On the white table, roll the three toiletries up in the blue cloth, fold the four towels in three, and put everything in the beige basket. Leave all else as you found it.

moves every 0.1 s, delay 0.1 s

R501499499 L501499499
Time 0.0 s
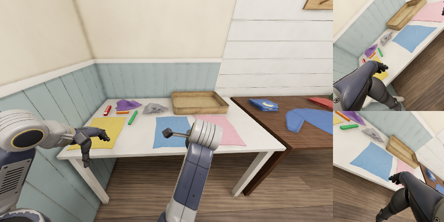C533 R527600325500600500516500599096t515488623i521606624m504606625r487607622l472604602e497601252 L434588316500600500484500401096t515512623i521394624m504394625r487393622l472396602e388596263 E509533

R501497499 L501497499
R501490499e500491500 L501490499e500491500
R501482499e500482499 L501481499e500483499
R501476498e500477500 L501476498e500477500
R501474498e499476502 L501474498e500477503
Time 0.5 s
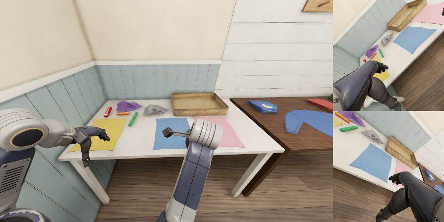C533 R527599325500600500516500599096t515488623i521606624m504606625r487607622l472604602e497600252 L435587315500600500484500401096t515512623i521394624m504394625r487393622l472396602e388595263 E509533

R500476499e499478502 L501476499e500478503
R500479499e500480501 L501478499e500480501
R501483499e501482498 L501482499e500482497
R502490499e501488497 L501490499e501490495
L501497498
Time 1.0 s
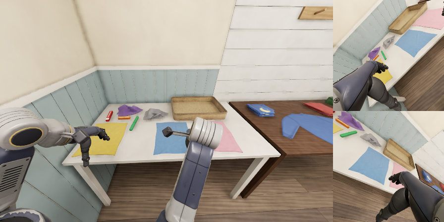C533 R527599325500600500516500599096t515488623i521606624m504606625r487607622l472604602e497601252 L435587316500600500484500401096t515512623i521394624m504394625r487393622l472396602e388595264 E509533

hold
hold
hold
R502499498 L501500499t500499500i500501500m500501500r500501500
R511502495 L501504503500497500500t500491501i500509501m500509500r500509500l500507504e499500496
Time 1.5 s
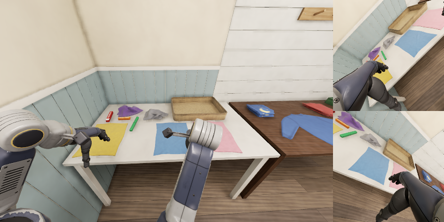C533 R528600325500600500516500599096t515488623i521606624m504606625r487607622l472604602e497601252 L435588315500600500484500401096t515512623i521394624m504394625r487393622l472396602e388595263 E509533

R522506492 L500509508500495500500t500488501i500513501m500512500r500512500l500509505e497499492
R533509490 L500515512501493500500t500485501i500514501m500512500r500512500l501509504e498500490
R540510489 L501518514501491500500t500487500i500512500m500512500r500512500l501510504e499501493
R542510488 L501519515500490500500t500496500i500501500m500501500r500507500l500506502e501504498
R542511487 L500520516500490500500t500485500i500507500m500505500r500507500l500506501
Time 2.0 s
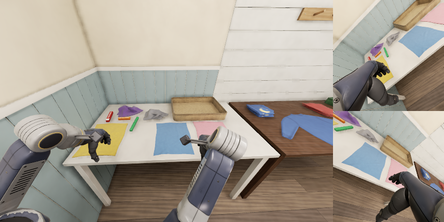C533 R543604321500600500516500599096t515488623i521606624m504606625r487607622l472604602e500603255 L434596322500600500497500400067t515494624i521413626m504411625r488411622l473409608e387596260 E509533

R541511487 L500520516501490501500t500498500i500500499m500501500
R541510487 L500520515501490501500t500487499i500507500m500505500r500502500
R542510487 L501520515500490500500t500504500i500501500m500504500
R542511487e519500521 L501519516501490500500i500501500
R542511488e520499522 L500519516501490500500i500498500
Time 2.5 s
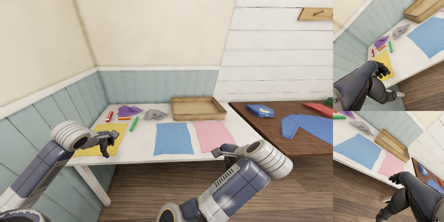C533 R566610314500600500516500599096t515488623i521606624m504606625r487607622l472604602e509606265 L434608331500600500516500401055t515486624i521417625m504415625r488415622l473413609e390600262 E509533

R541511488 L500519515500490500500
R541511487 L500520515500490500500
R541511487 L500520516501490500500e505503508
R538510488 L501518515501491500500e495489508
R534508489 L500515512501492501500e486471509
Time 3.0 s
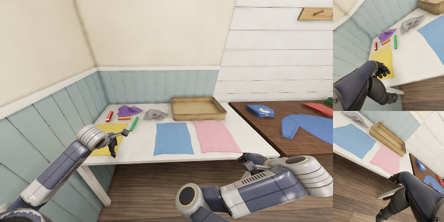C533 R590617307500600500516500599096t515488623i521606624m504606625r487607622l472604602e527606279 L433620342500600500536500407060t515490625i521416625m504416625r488415622l473413609e392601266 E509533

R526506492501501500500 L499511508501494500500e488472507
R518505494 L498508504500496499500e493483504
R510502496500500500500 L498504501500498500500e497493502
R503500498 Le500498501
L501499499
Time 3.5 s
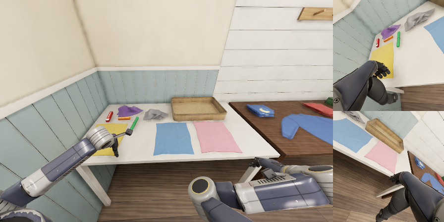C533 R599620304499600500517500599096t515488623i521606624m504606625r487607622l472604602e534606283 L433624345500600500543500410060t515490625i521416625m504416625r488415622l473413609e388593268 E509533

hold
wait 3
R501499498
hold
hold
R501500499
